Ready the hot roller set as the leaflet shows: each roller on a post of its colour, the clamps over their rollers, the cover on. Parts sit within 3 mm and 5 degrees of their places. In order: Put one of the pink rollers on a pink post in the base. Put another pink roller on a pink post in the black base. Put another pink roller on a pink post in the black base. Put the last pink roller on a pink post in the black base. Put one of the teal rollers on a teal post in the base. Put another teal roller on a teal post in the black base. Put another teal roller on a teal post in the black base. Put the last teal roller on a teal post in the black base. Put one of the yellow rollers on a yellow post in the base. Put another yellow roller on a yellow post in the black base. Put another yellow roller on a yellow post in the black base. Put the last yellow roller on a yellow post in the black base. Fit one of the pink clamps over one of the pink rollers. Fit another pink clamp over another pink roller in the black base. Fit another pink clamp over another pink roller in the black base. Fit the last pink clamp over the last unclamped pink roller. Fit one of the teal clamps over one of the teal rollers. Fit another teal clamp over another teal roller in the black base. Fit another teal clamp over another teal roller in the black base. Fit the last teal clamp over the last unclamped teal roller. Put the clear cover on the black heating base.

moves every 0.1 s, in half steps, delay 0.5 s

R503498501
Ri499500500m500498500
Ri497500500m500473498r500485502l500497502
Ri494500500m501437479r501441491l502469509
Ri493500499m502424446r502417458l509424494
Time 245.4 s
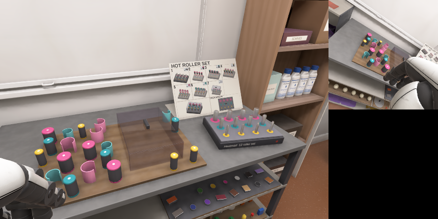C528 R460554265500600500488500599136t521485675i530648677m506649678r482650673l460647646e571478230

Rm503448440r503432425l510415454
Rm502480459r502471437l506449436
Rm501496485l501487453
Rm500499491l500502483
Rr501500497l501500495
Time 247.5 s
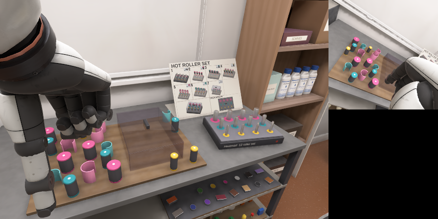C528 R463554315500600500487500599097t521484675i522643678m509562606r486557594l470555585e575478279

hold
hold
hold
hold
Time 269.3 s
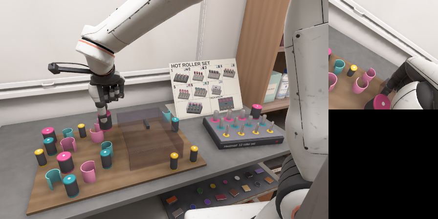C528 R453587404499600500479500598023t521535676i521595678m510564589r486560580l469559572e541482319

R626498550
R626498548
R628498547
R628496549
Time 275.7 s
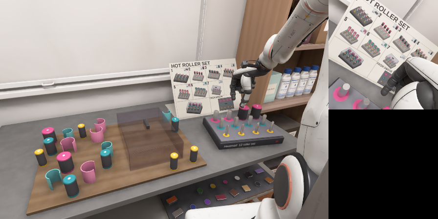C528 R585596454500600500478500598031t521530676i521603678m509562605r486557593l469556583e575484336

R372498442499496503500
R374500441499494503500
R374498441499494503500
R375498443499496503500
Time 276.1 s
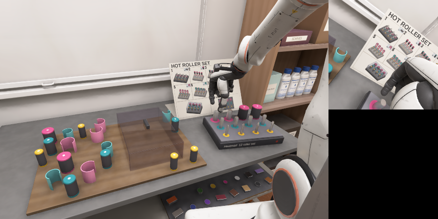C528 R557596441501600500476500597031t521530676i521603678m509562605r486557594l470555585e567479324

R372500442497496503500
R374500441497496503500
R375500443499496503500
R372500442499494503500
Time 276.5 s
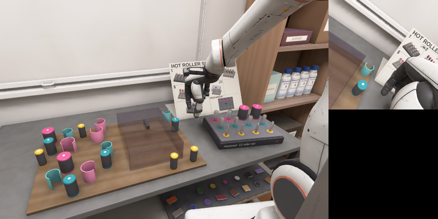C528 R530596429501600501472500596031t521530676i521603678m509562605r486557594l470555585e563478314

R374502441
R377502443496496501500
R378502444497496503500
R375500443497494503500
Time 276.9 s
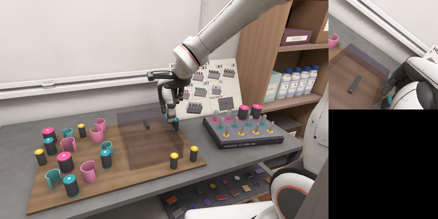C528 R502596417501600501470500595031t521530676i521603678m509562605r486557594l470555585e561477311

R377500443
R380500444499496503500
R380500444499494503500
R380500444
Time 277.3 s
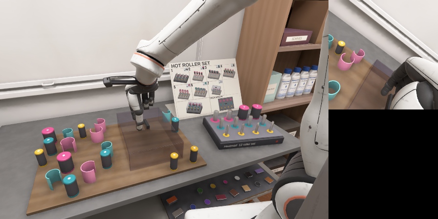C528 R474596405501600500467500594031t521530676i521603678m509562605r486557594l470555585e555478314

R382502445499496503500
R398512454
R422522464
R455530479
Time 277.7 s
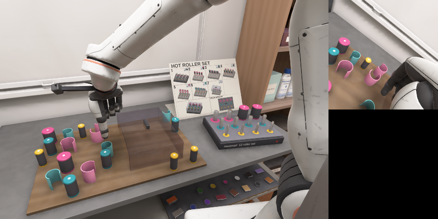C528 R447596393501600500464500593031t521530676i521603678m509562605r486557594l470555585e542481317

R482528492
R497518499
hold
R504498500
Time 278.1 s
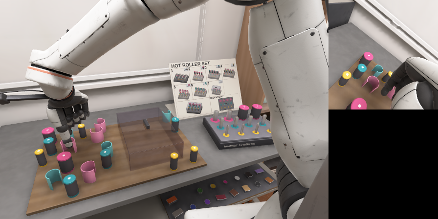C528 R422598382501600500462501593031t521530676i521603678m509562605r486557594l470555585e527487319

hold
hold
hold
R504498500
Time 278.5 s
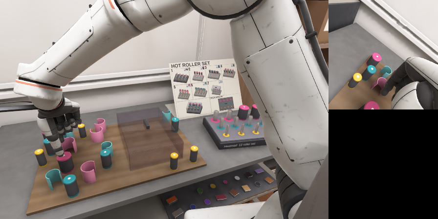C528 R417603380500600500462500592031t521530676i521603678m509562605r486557594l470555585e520491320

R505498502
hold
hold
hold
R501518497
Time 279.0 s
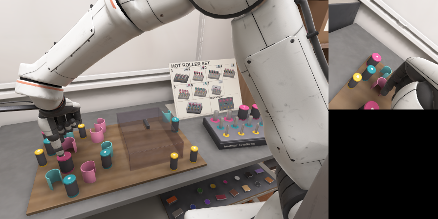C528 R417603380500600500462500592031t521530676i521603678m509562605r486557594l470555585e521491320

R500538496
R501550497
R502548499
R502540499
R502526499
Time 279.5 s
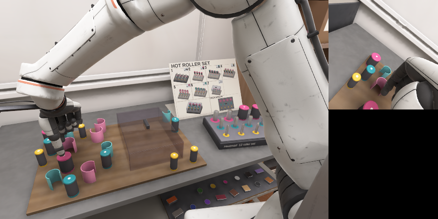C528 R418603381500600499462500592031t521530676i521603678m509562605r486557594l470555585e521491320

R502512499
hold
hold
Rt500502500i500496499
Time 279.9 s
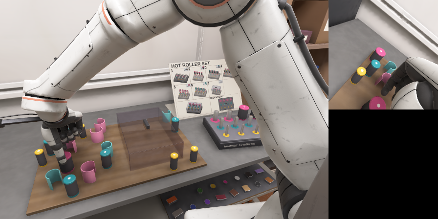C528 R418613380500600499462501592031t521530676i521603678m509562605r486557594l470555585e517494321

Rt500504500i500493499
Rt500504500i500495500
Rt500504500i500496500
Rt500503500i500496500
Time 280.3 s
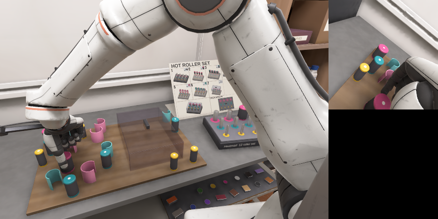C528 R417617380500600499462500592031t521530676i521603678m509562605r486557594l470555585e515495322

Rt500503500i500495500
Rt500503499i500495499r500500499l500500499
Rt500509498i501490498m500500496r500500496l501501497
Rt501514497i502486496l501501496
Rm500500495r500500496l501501496
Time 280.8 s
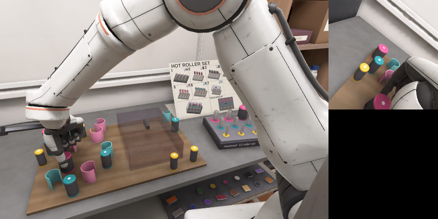C528 R417617380500600500462500592024t522535676i522598678m509562605r486557594l470555585e515495322

Rt501515497i501486497m500500495r500500496l501501496
Ri501487497r500500496
Rm500500496r500501496l500501497
R502494499i502486497m500500496r500501496l500501497
R502478499
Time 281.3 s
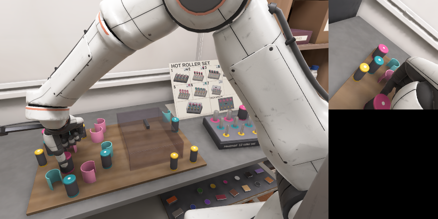C528 R417617380500600500462500592022t521535676i522595678m509562601r486557590l470556581e515495322

R502456499m500500496r500501496l500501497
R502428499
R505408502m500501497r499502498l500501498
R523392510
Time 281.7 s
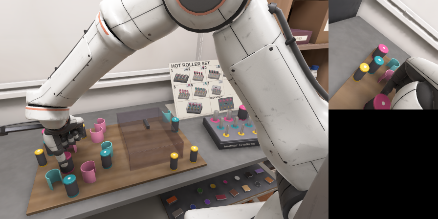C528 R417617380500600500462500592021t522536676i521596678m509562596r486558585l470557577e515495322

R549396522m500502498r499502499
R584424540
R610464552
R626490559499500498500
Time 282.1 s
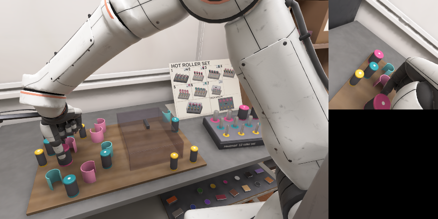C528 R418605380499600500462500592021t522536676i522596678m509562591r486559581l469559573e519492320

R626496559
R628498558
R626498559
R626498559
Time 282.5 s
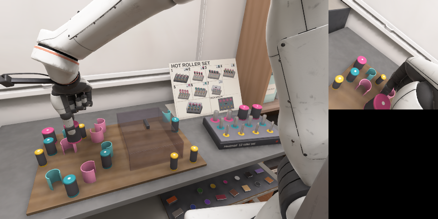C528 R431587387499600500462500592022t522536676i522596678m509564589r486560580l469559573e533484318

R623496557
R625496557
R626498559
R626498559
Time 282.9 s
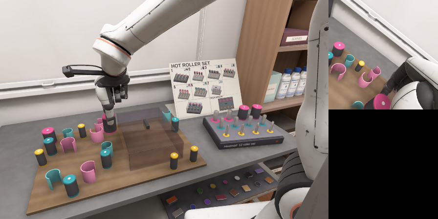C528 R458587399499600499461500592022t522536676i522596678m509564589r486560580l469559573e549479315

R626498559
R625498557
R626498559
R626498559
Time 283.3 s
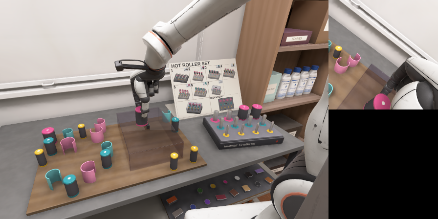C528 R485587412499600499461501592022t522536676i522596678m509564589r486560580l469559573e559478311

R626500559
R630500559
R628498558
R622498556
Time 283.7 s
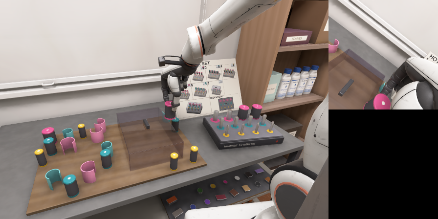C528 R513587425499600499462501592022t522536676i522596678m509564589r486560580l469559573e562477310

R625500557
R622502556
R620502554502502499500
R604508548
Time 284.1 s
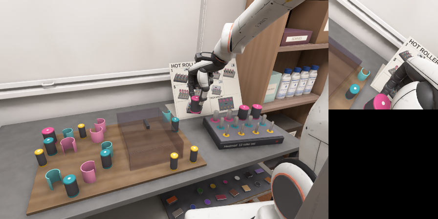C528 R540587437499600499461501592022t522536676i522596678m509564589r486560580l469559573e564478316

R583514537
R549522522
R523524508
R506516500
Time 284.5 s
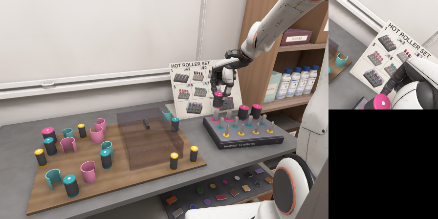C528 R567587450499600499461501592022t522536676i522596678m509564589r486560580l469559573e569481328

hold
hold
R497496499501500497500
hold
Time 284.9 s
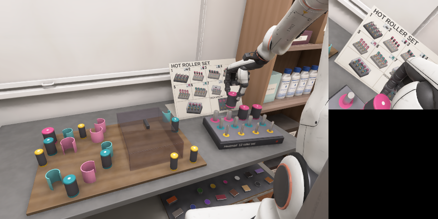C528 R583591457499600499462501592022t522536676i522596678m509564589r486560580l469559573e575485338

hold
R501498497
hold
R499498496
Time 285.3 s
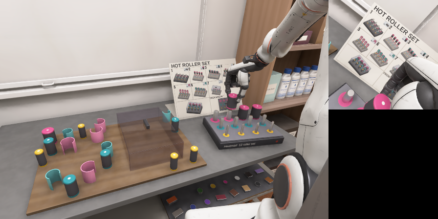C528 R583592457500600499462500593022t522536676i522596678m509564589r486560580l469559573e575485339

hold
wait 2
R499508496
R499518496
R499520498
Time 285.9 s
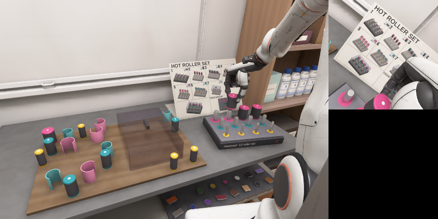C528 R583592457500600500462501592022t522536676i522596678m509564589r486560580l469559573e575485339

R501518497
R501524497
R499534498
R499540498
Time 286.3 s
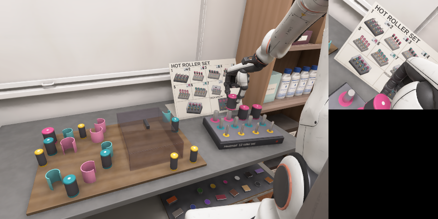C528 R582594457500600500462501592022t522536676i522596678m509564589r486560580l469559573e575485339

R501540497
R501534497
R501524497
R499512496
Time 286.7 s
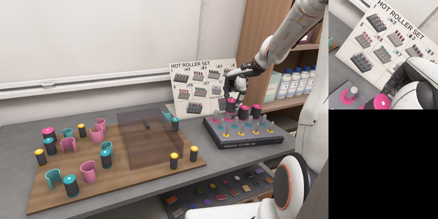C528 R583599457500600499462501592022t522536676i522596678m509564589r486560580l469559573e576486341

hold
hold
hold
Rt500507499i501493499
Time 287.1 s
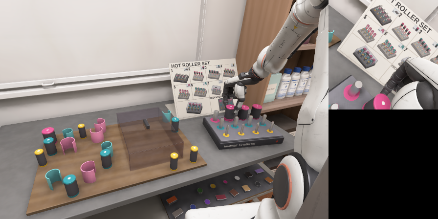C528 R583608457500600499462501592022t522536676i522596678m509564589r486560580l469559573e577488345

Rt500501500i500500501
Rt500499500i500501500
Rt500499500i500501500
Rt500498500i500502499
Rt500497500i500503500
Rt500497500i500503500
R501498497t500499500m500499505r500499502l501498503
Rm500498510r501496505l501497504
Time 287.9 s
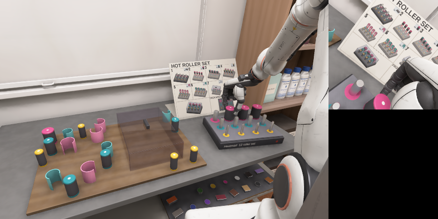C528 R582609457500600500462500592024t521535677i521597679m509564589r486560580l469559573e577489345

Rm500497511r500498508l501498507
R499488498m500500508l500499505
R499468498t500499500m500500506r500500503
R483448496t500498500i500502500r500500503l500500502
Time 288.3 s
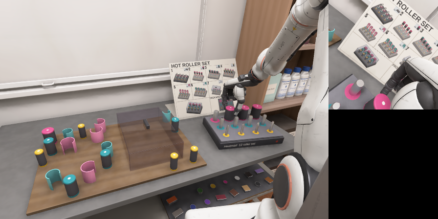C528 R582609457500600500462500592029t521532677i521600678m509564589r486560580l469559573e577489345

R453438490m500500503r500500503l501500502
R417448481500498500500r500500503l501500502
R385472476500494500500r500500503l501500502
R369492471498492501500l500500502
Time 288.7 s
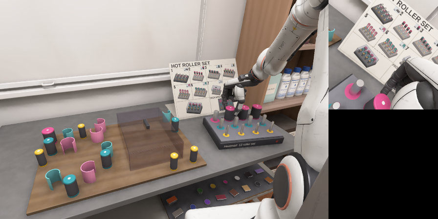C528 R582608457500600500462500592028t521532677i521601678m509561600r486558588l469556579e577488345

R364498471500490500500
R366498470501488502500l500499501
R363498467499486503500
R364498469499488503500
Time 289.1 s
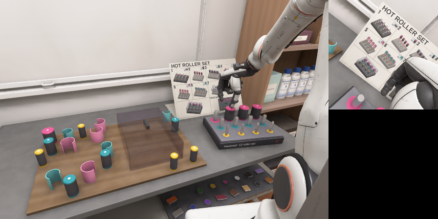C528 R573597455500600500462500592031t521530676i521603678m509562605r486558591l469556582e572484337

R366498470501488502500
R366498470501488502500
R366498470499488503500
R364498471499488503500
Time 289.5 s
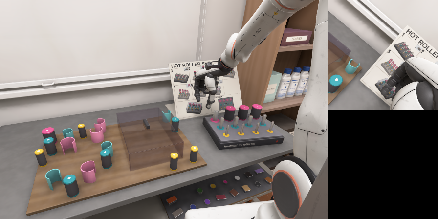C528 R544596450501600500455500589031t521530676i521604678m509562605r486558593l469556584e565482332

R364498471501488502500
R364498471501488504500
R364498471501488504500
R366498470500486504500
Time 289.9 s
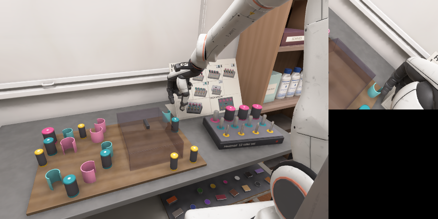C528 R514596443501600500447501585031t521530676i521604678m509562605r486558593l469555584e558482331

R366498470499486503500
R366498470501488502500
R366498470501488504500
R368498470500488504500
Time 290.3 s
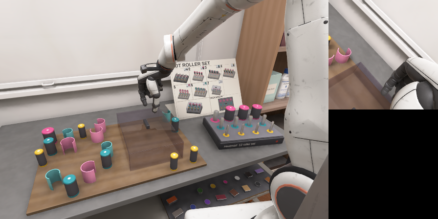C528 R484596438501600500440501580031t521530676i521604678m509562605r486558593l469555584e549484333

R366498470500488504500
R367498472501488504500
R367498472501488504500
R369500471501490504500
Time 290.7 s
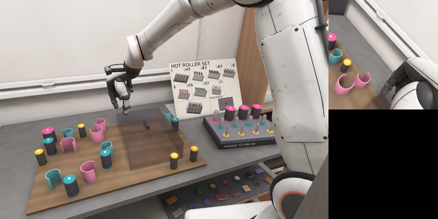C528 R454596432502600499432502574031t521530676i521604678m509562605r486558593l469555584e537489338

R369500471501490504500
R380506473
R400516481501496504500
R430526486
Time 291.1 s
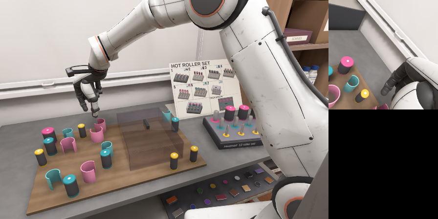C528 R424596425501600499426502567031t521530676i521604678m509562605r486558593l469555584e523498342

R466532494
R489524500
R501510502
hold
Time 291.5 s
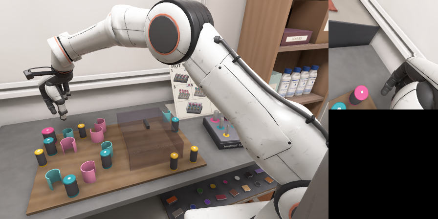C528 R395597420502600500422502562031t521530676i521604678m509562605r486558593l469555584e507513344

hold
hold
hold
hold
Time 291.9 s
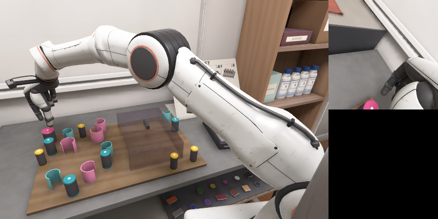C528 R385603418501600500421501561031t521530676i521604678m509562605r486558593l469555584e500523346

R504496500
hold
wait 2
R499516498
R497536497
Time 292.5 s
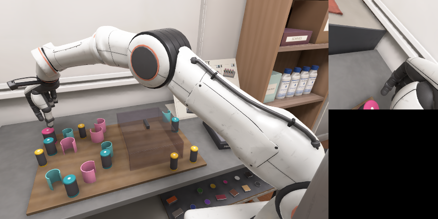C528 R385603418500600500421500561031t521530676i521604678m509562605r486558593l469555584e500523346

R499550496
R501546497
R503538497
R503526497
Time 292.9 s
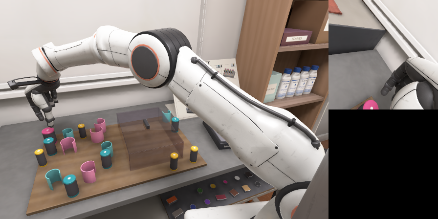C528 R385603418500600500421500561031t521530676i521604678m509562605r486558593l469555584e500523346

R504510499
hold
R502496499
Rt500503500i500496499
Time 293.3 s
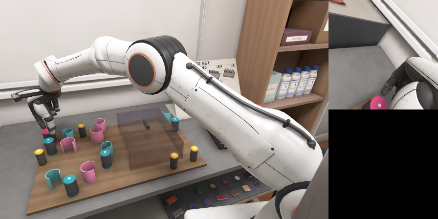C528 R384614418500600500421500561031t521530676i521604678m509562605r486558593l469555584e498526347

Rt500505500i500493499
hold
Rt500504500i500496500
Rt500499500i500501500
Rt500505499i500496499m500500499r500500499l501501499
